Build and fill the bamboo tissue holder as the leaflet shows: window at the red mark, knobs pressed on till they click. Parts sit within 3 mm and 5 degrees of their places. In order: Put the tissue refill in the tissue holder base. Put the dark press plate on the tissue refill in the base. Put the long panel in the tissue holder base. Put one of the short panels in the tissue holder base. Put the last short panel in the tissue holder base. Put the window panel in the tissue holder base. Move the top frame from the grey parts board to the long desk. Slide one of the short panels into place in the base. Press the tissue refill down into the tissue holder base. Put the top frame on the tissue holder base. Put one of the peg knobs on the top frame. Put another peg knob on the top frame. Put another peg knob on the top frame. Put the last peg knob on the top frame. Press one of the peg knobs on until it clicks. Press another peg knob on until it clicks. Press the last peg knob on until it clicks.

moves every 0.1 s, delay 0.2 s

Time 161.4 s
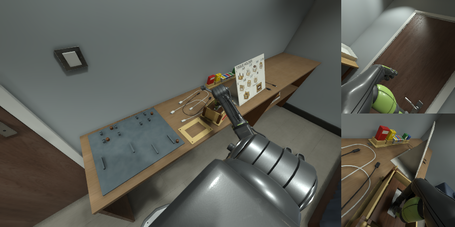C546 R580640400503600505567495574000t515539624i517551625m506544568r490540561l479540555e581610307 L378563203476500597592532522096t515512623i521394624m504394625r487393622l472396602e475608141 E460545

R499506500t501510496i502491496m500500501l500500501
R499506500t503523489i505477488
R499506500t505534480i507466478m500501499r500501499l500500499
Rt505535480i507465478m500500497r500501497l500501498
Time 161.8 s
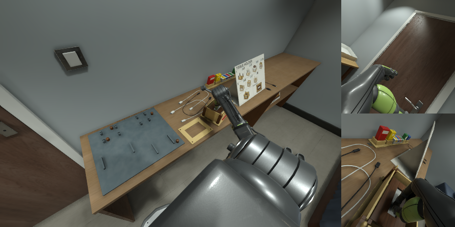C546 R580640400503600505567494574000t515540624i518551625m506544567r490541560l479540554e581610307 L378563203476499597592532523096t515512623i521394624m504394625r487393622l472396602e475608142 E460545

R500505500
R499506500m500500497r500501497l500501498
R499505500t511528484i506473481
R500502501t509519490i503486490m500500498l500500498
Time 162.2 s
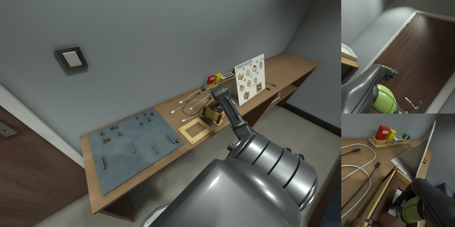C546 R580641400503600505567494574000t508548620i518543622m506544566r490542558l478541553e581610306 L378563203476499597592532523096t515512623i521394624m504394625r487393622l472396602e475608141 E460545

R501503501
R501504502
R501505502i503486489
R501505502t509517491i503487490m501499498
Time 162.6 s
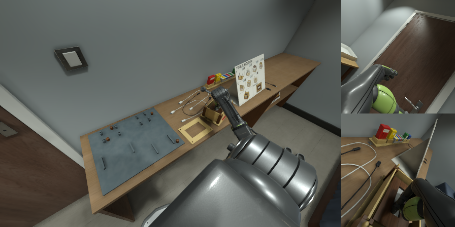C546 R580642400503600505567494574000t509557616i520531616m506546564r490543556l478541551e581611306 L378563203476499597592532522096t515512623i521394624m504394625r487393622l472396602e475608142 E460545

R501505501
R501505501
hold
Rm500499499
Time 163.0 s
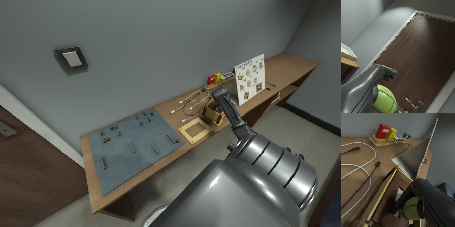C546 R580643401503600505567494574000t510559615i521529615m506546564r490543556l478541551e581611307 L378563203476499597592532523096t515512623i521394624m504394625r487393622l472396602e475608142 E460545

hold
hold
R500499501i502491493
R499498501t507513493i502493495m500498499r499500499
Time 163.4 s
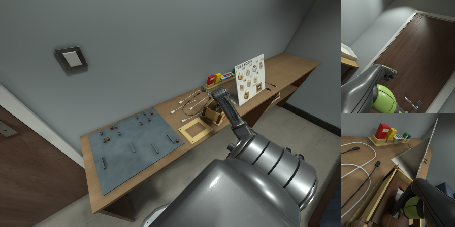C546 R581643401503600505567494574000t511561615i521526613m506548565r490543556l478541551e581611307 L378563203476499597592532523096t515512623i521394624m504394625r487393622l472396602e475608142 E460545

R499495501
R499490500i502492493
R499483500i502490492
R499479500t507514492m501498499
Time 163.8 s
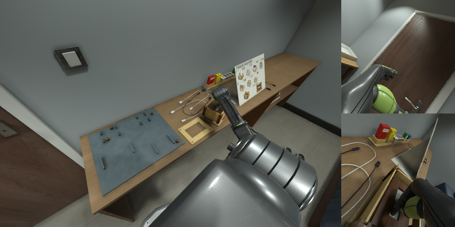C546 R580642400503600504567495574000t511560615i521528615m506548565r490543556l478541551e581610306 L378563203476500597592532522096t515512623i521394624m504394625r487393622l472396602e474608141 E460545

R501477498503500504500i502493495
R503478497506500509500i502492494
R504484496507500510500i502491493m500498500
R503489496505500508500i502490492
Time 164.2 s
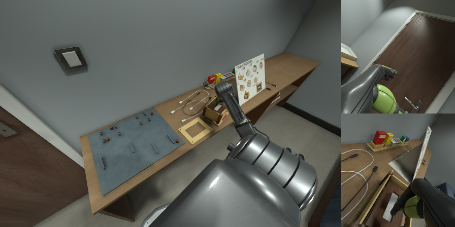C546 R581633400499600508567495574000t511561615i521527614m506549565r489543556l478541551e582609307 L378563203476500597592532522096t515512623i521394624m504394625r487393622l472396602e475608141 E460545

R501495498503500504500t507511494i502493494m500499499r500501499l500501500
Rt505504498i501500500m500500498r500501498l500501498
Rt504496502i499508505m500501498r500501498
Rt503489505i498516510m500501498r500501498l500501498
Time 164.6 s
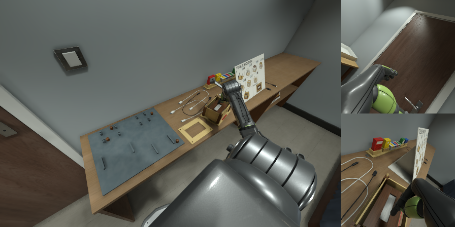C546 R582629399489598515568496574000t511561615i522526613m506549565r490543555l478542550e583611303 L378563203476499597592532523096t515512623i521394624m504394625r487393622l472396602e474608141 E460545

Rt503486506i499518510
Rt502482507i498525511m500499499r500501499
Rt500473507i499536510m500498502r500500501
Rt499460506i501554505m500497505r500498503l501499501
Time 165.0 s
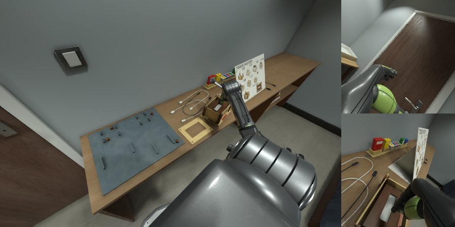C546 R582630399490598515568496574000t510552619i519538621m506550564r490544553l477543548e583611303 L378563203476500597592532522096t515512623i521394624m504394625r487393622l472396602e474608141 E460545

Rt501451502i499552500m500497507r500497506l502496505
Rt503456497i498535496r500498508l501497508
Rt505473496i498520495m500498504r500499506l501498507
Ri498510497m500498503
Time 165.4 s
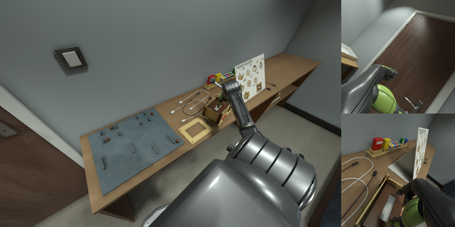C546 R582630399490598514568496574048t509506626i519592628m506546570r490541558l478540551e583611303 L378563203476500597592532522096t515512623i521394624m504394625r487393622l472396602e474608141 E460545

Rt502496499m500498503r500500502
Rt501500500r500500502l500500502
R498499499t500509502i499496501r500499504l500500503
R495499495500496499500t501517500i499489502
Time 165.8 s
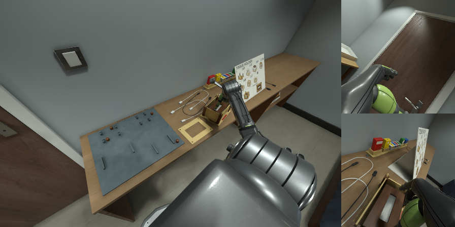C546 R582630399490598514568496574072t514487622i517605624m506544574r490541563l479539557e583611303 L378563203476500597592532523096t515512623i521394624m504394625r487393622l472396602e474608141 E460545

R491499491499491498500t501518496i499488501
R487499486499487496500t501515490i499492499
R484500482499483495500t501513485
R482501480499481495500t501511488i500493489
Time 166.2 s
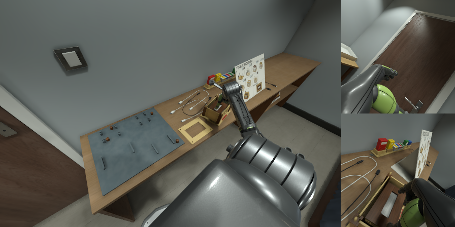C546 R580629396491599513561495579047t515505621i515592627m506543574r490540566l478539559e584611301 L378563203476500597592532523096t515512623i521394624m504394625r487393622l472396602e474608141 E460545

R482501480500482495500t501506492i501489482e512499480
R483502480499482495500t500503497i501490484
R483503480499481495500t500503499i500498499r500500499
R482503480499481495500t500508498i500496505m500500498r500501498l501500498
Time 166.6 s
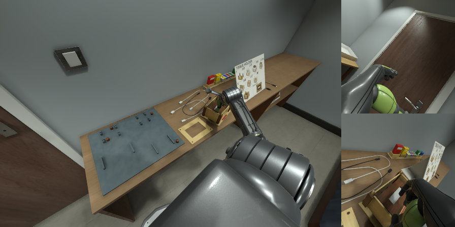C546 R573630388496599511537492592029t516518607i516579612m506543574r490540566l478539559e588612293 L378563203476500597592532522096t515512623i521394624m504394625r487393622l472396602e475608141 E460545

R482504480499482495500t500501500i500500499m501500500r500501500l501500500
R483506481499482495500t500505499i501492493m500500499r500500499l500500499
R483507481499482495500t501511498i502486491m500500497r500500497l500500498
R483508480499482495500t502517495i503482492r500500497
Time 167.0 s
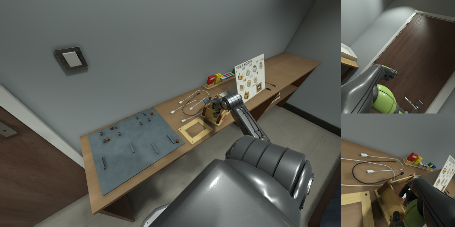C546 R566632379501600509510491599023t516522606i516576611m506543573r490541566l479539559e592611286 L378563203476499597592532523096t515512623i521394624m504394625r487393622l472396602e474608142 E460545

R483509480499481495500t500493501i499505500m500500502r500500502l500500501
R483511480499481495500i498512503m500500502r500500502
R483513480499482495500t499485503m500500502r500500502
R483515480499482495500m500500501r500500501l500500501
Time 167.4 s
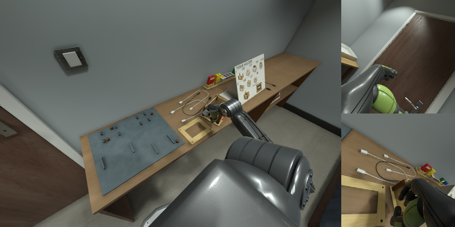C546 R559636370507599509481493598012t517528605i518567606m506543572r490540565l479539558e596609279 L378563203476499597592532523096t515512623i521394624m504394625r487393622l472396602e474608142 E460545

R482517480499481495500
R483518481499482495500
R483519481499483495500
R488518487500487496500
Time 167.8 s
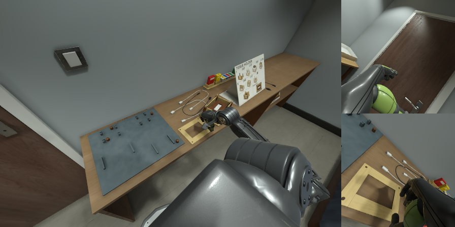C546 R552643361513599510455497589026t517518606i516575608m506543574r490540566l478539559e599607274 L378563203476500597592532523096t515512623i521394624m504394625r487393622l472396602e474608142 E460545

R494516493500493498500
R498510498
R499503500
hold
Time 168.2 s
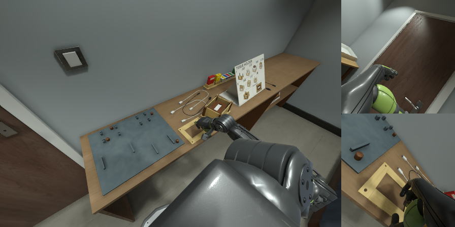C546 R548651357516598512441499581026t516518606i516575608m506543574r490540566l478539559e600605272 L378563203476500597592532523096t515512623i521394624m504394625r487393622l472396602e474608142 E460545

hold
R499511501
R500521501
R500522501
R499517500
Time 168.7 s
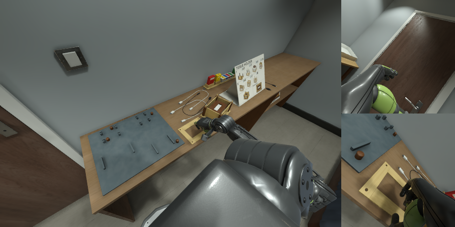C546 R548653357515598512442499581026t516518606i516575608m506543574r490540566l478539559e600606272 L378563203476500597592532522096t515512623i521394624m504394625r487393622l472396602e474608142 E460545

R499510500
hold
hold
hold
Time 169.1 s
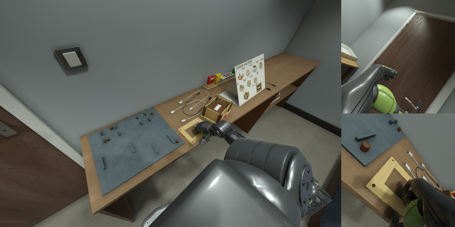C546 R548660357515598512442499581026t516518606i516575607m506543574r490540566l478539559e598608270 L378563203476500597592532522096t515512623i521394624m504394625r487393622l472396602e474608142 E460545

R499502501500499500500
R500503501
R499500500500500500500
R499499500
Ri500501501
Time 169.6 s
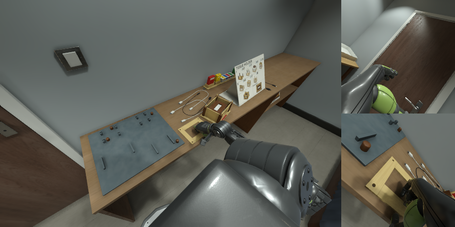C546 R548661357515598513441499581026t516518606i516575607m506543574r490540566l478539559e598608270 L378563203476499597592532523096t515512623i521394624m504394625r487393622l472396602e474608142 E460545

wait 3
R501500501t500502500i500498501
R502500502t500505500i500495500
hold
Ri501495500
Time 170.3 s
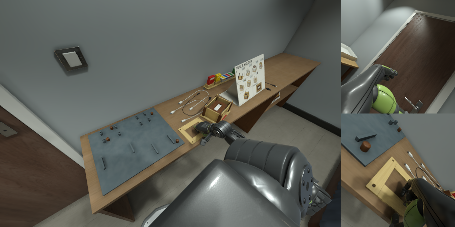C546 R548660357515598512441499581026t516518606i516575608m506543574r490540566l478539559e598608270 L378563203476500597592532523096t515512623i521394624m504394625r487393622l472396602e474608142 E460545

Ri501495500
R500499500i500495500
R499494500t501503500i499500500
R499488500t500499500i500499500
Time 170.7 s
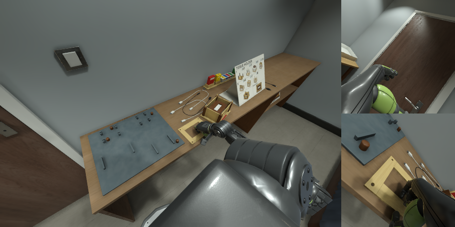C546 R549660357515598512441499581018t516523606i517569608m506543574r490540566l478539559e598608270 L378563203476500597592532522096t515512623i521394624m504394625r487393622l472396602e474608142 E460545

R499482501t501503499i501496499m500500499r500500499l501500499
R499480501t500504499i501494498m500500497r500500497l501500497
R499486501t500504500i500496500m500500501r499500500l501500500
Rt500504501i500496501r500500501
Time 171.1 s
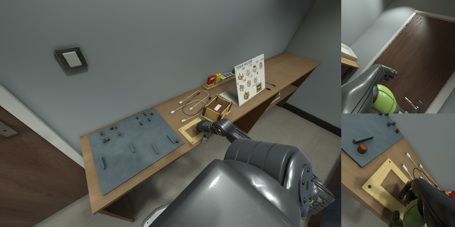C546 R549656357515598512441499581016t517524606i517566608m506543574r490540566l478539559e599607271 L378563203476500597592532522096t515512623i521394624m504394625r487393622l472396602e474608142 E460545

Ri500497501l500500502
Rt501503500i501495500
Rt501504500i501495500
Rt500504500i500495500
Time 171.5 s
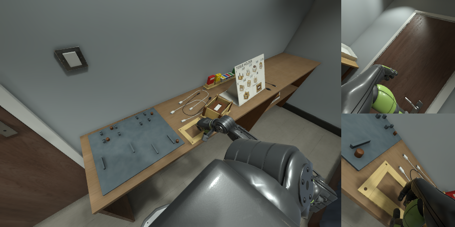C546 R549652357515598512441499581008t517529607i518561608m506543574r490540566l479539559e600606272 L378563203476500597592532523096t515512623i521394624m504394625r487393622l472396602e474608142 E460545

Rt500504500i500495500
Rt500503500i501495500
Rt500503500i501495500
Rt500503500
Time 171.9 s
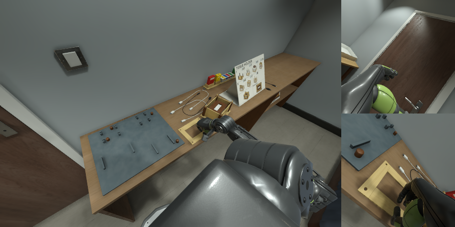C546 R549653357515598512441499581001t518534607i519555608m506543575r490540566l479539559e600606272 L378563203476500597592532523096t515512623i521394624m504394625r487393622l472396602e474608142 E460545

Rt500491500i498515500
R499501500500500501500t498482500i497525499
R500503500499500502500
R500504500499500503500t499490500
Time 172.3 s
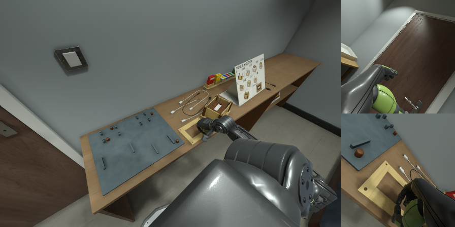C546 R549653357515598512441499581000t518535607i519554608m506543575r490540566l479539559e600606272 L378563203476500597592532522096t515512623i521394624m504394625r487393622l472396602e474608142 E460545

R500504501499500503500i499503500
R500505501499500504500
R500505501499500503500t500499499
R500505500498500503500
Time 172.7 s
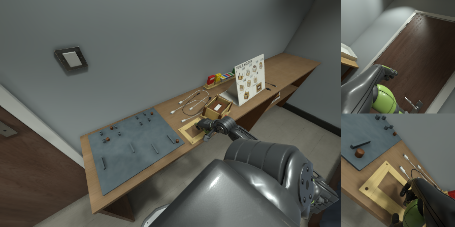C546 R549654357511599511441498581026t516518607i516576607m506543575r490540566l479539559e600605271 L378563203476500597592532522096t515512623i521394624m504394625r487393622l472396602e474608142 E460545

R499504500498500503500
R500503500499500502500
R499502500
R499501500500500501500
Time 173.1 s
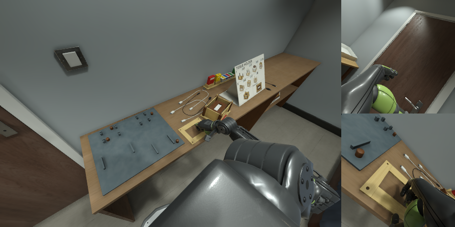C546 R549657357506599509441497581027t516518606i516576608m506543575r490540566l479539559e601605271 L378563203476500597592532523096t515512623i521394624m504394625r487393622l472396602e474608142 E460545

hold
hold
hold
R499501500
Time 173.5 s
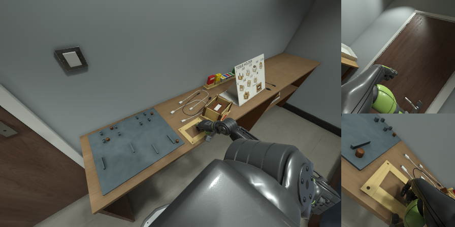C546 R549657357505600509441496581027t516518606i516576608m506543575r490540566l479539559e601605270 L378563203476500597592532522096t515512623i521394624m504394625r487393622l472396602e474608142 E460545

R499502500
R499503501
R499504501
R499504501
R500504500
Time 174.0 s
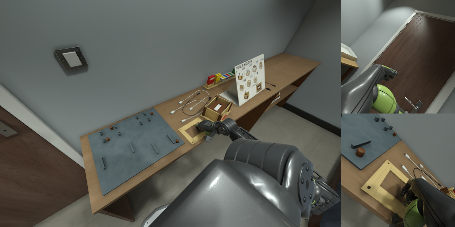C546 R549658357505600509441496581027t516518606i516576608m506543575r490540566l479539559e600605270 L378563203476500597592532522096t515512623i521394624m504394625r487393622l472396602e474608142 E460545

R500504500
R499505500500500499500
R499504501
R499499500500500500500
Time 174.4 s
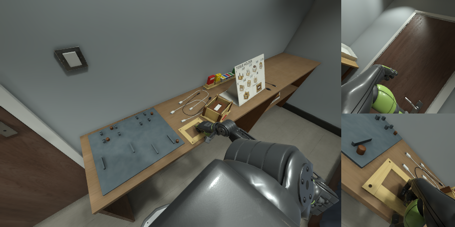C546 R549660357505600509441496581027t516518606i516576608m506543575r490540566l479539559e600606270 L378563203476500597592532522096t515512623i521394624m504394625r487393622l472396602e474608142 E460545

hold
hold
hold
hold
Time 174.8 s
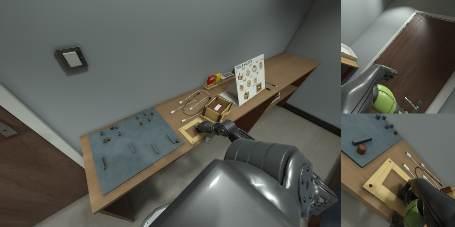C546 R549660357505599509441496581027t516518606i516576608m506543575r490540566l479539559e600606270 L378563203476499597592532523096t515512623i521394624m504394625r487393622l472396602e474608142 E460545

hold
hold
R499501501
hold
R500502501
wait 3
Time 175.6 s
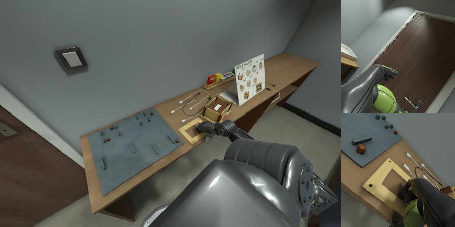C546 R549661357505599509441496581027t516518606i516576608m506543575r490540566l479539559e600606271 L378563203476499597592532523096t515512623i521394624m504394625r487393622l472396602e474608142 E460545

Rt500500501
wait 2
R499501500t500505500i500495500
hold
Ri501495500
R500501501i501495500
Ri501495500
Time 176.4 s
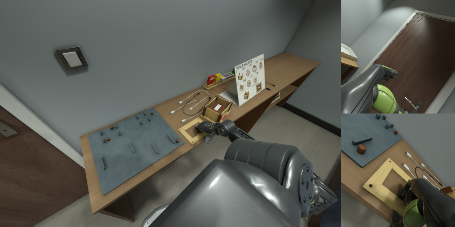C546 R549661357505599509441496581022t516521606i517572608m506543575r490540566l479539559e600606270 L378563203476500597592532523096t515512623i521394624m504394625r487393622l472396602e474608142 E460545

Ri500495500
Rt500498500i499500500
Rt500501500i500499499m500500499
R500502500t501504499i501497498m500500497r500500497l500500498
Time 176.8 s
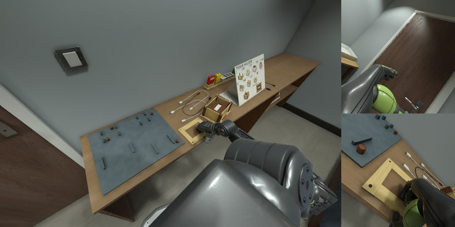C546 R549661357505599509441496581018t516522606i517567608m506543575r490540566l479539559e600606270 L378563203476500597592532522096t515512623i521394624m504394625r487393622l472396602e474608142 E460545

Rt501506499i501495498
Rm500500497r500500497l501500497
R499501501t501505499i501493498m500500497r500500497
Rm500500497r500500497l501501498
Rt500505499m500500497r500500497l500500498
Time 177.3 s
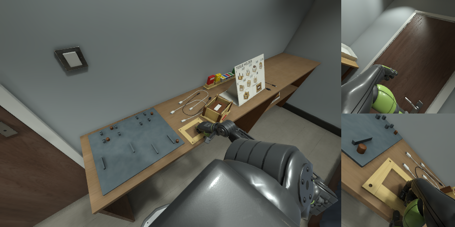C546 R549661357505599509441496581016t517524606i518567607m506543572r490540563l479539557e600606271 L378563203476499597592532523096t515512623i521394624m504394625r487393622l472396602e474608142 E460545

Rm500500497r500500497l500500498
hold
R499501501m500500497r500501497l500501498
hold
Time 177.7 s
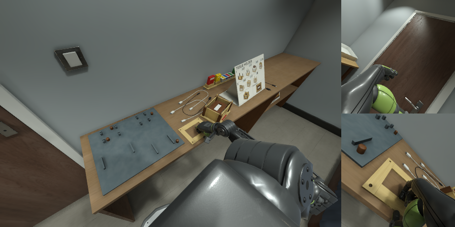C546 R549661357505599509441496581016t517525606i518567608m506543568r490540560l479540554e600606271 L378563203476499597592532523096t515512623i521394624m504394625r487393622l472396602e474608142 E460545

Rm500500497l500501498
hold
R499501500m500501498r499501499l500501499
hold
hold
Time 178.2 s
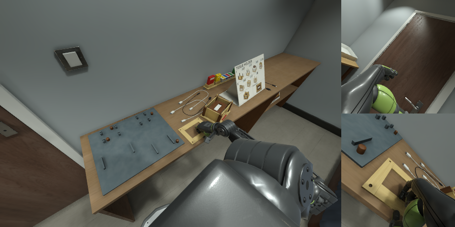C546 R549661357505599509441496581016t517525607i518567608m506544563r490541557l478541552e600606271 L378563203476500597592532522096t515512623i521394624m504394625r487393622l472396602e474608142 E460545

R499498501m500501500r500502499
R499497500
R499494501
R499492501
R499491501
R500490500
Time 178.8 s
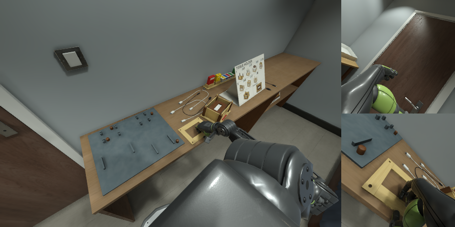C546 R549660357505600509441496581016t517525607i518567608m506545563r490543556l478542551e600606270 L378563203476500597592532522096t515512623i521394624m504394625r487393622l472396602e474608141 E460545

R499490500
R499490500
hold
hold
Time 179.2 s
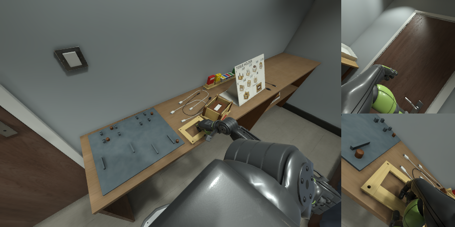C546 R549656357505599509441496581016t517525607i518567608m506545563r490543556l478542551e601605271 L378563203476500597592532522096t515512623i521394624m504394625r487393622l472396602e474608142 E460545

hold
R499490501
R499479501
R499469501
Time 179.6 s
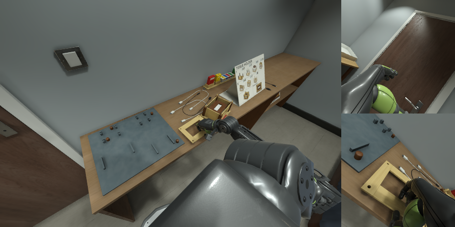C546 R549654357505599509441496581016t517525607i518567608m506545563r490543556l478542551e601604271 L378563203476500597592532523096t515512623i521394624m504394625r487393622l472396602e474608142 E460545

R499464501
R501460503500499500500
R506460506
R516466515499498501500
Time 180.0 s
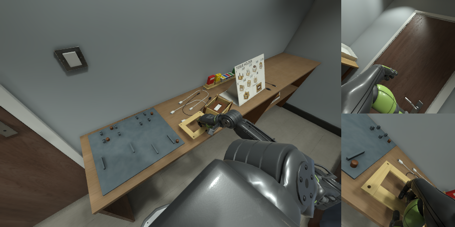C546 R549643357505599509441496581016t517525607i517567608m506545563r490543556l478542551e604600272 L378563203476500597592532523096t515512623i521394624m504394625r487393622l472396602e474608142 E460545

R526475524499496502500
R534485531499495502500
R538493534499494502500
R539497536500494503500
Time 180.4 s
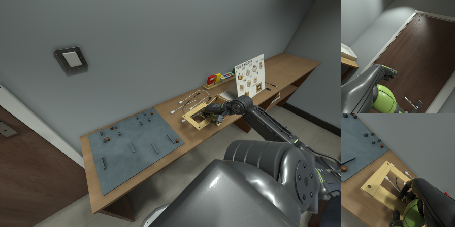C546 R556629363503600508439495579016t517525607i518567608m506545563r490543556l478542551e608594278 L378563203476499597592532522096t515512623i521394624m504394625r487393622l472396602e474608142 E460545

R539498536500495503500
R539498534500495502500
R538498534500495502500
R537499533500495502500
